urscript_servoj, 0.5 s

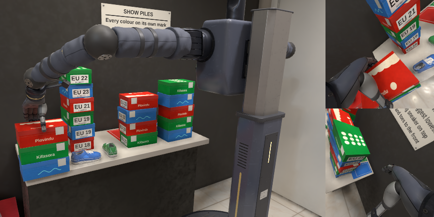R joints 76 82 -65 136 77 -67 22, 423 -267 366, 7 -11 -99, 85 53 0, 96, tips 15 -25 116, 21 118 116, 4 120 117, -12 119 113, -27 112 96. L joints 85 97 -110 75 122 -37 -43, 396 664 187, -5 0 -100, -100 6 5, 96, tips 16 21 118, 21 -113 120, 4 -109 124, -12 -109 120, -28 -109 99. Torso joints 655. Base. Camera -664 855 508, 78 -57 -23, -58 -81 4
servoj([1.3314, 1.4330, -1.1353, 2.3692, 1.3423, -1.1720, 0.3802]) # right
rq_move(0) # right
set_thumb([0.015, -0.025, 0.116]) # right
set_index([0.021, 0.118, 0.116]) # right
set_middle([0.004, 0.120, 0.117]) # right
set_ring([-0.012, 0.119, 0.113]) # right
set_little([-0.027, 0.112, 0.096]) # right
servoj([1.4759, 1.6887, -1.9160, 1.3134, 2.1335, -0.6503, -0.7487]) # left
rq_move(0) # left
set_thumb([0.016, 0.021, 0.118]) # left
set_index([0.021, -0.113, 0.120]) # left
set_middle([0.004, -0.109, 0.124]) # left
set_ring([-0.012, -0.109, 0.120]) # left
set_little([-0.028, -0.109, 0.099]) # left
set_torso([0.655])
set_base([0.000, 0.000, 0.0000])

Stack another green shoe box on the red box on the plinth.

servoj([1.3313, 1.4347, -1.1352, 2.3698, 1.3431, -1.1711, 0.3796]) # right
set_index([0.021, 0.119, 0.116]) # right
set_little([-0.028, 0.114, 0.094]) # right
servoj([1.4810, 1.7187, -1.8571, 1.3484, 2.0600, -0.6979, -0.6954]) # left
set_thumb([0.015, 0.025, 0.116]) # left
set_index([0.021, -0.119, 0.116]) # left
set_middle([0.004, -0.119, 0.118]) # left
set_ring([-0.012, -0.120, 0.114]) # left
set_little([-0.028, -0.116, 0.094]) # left
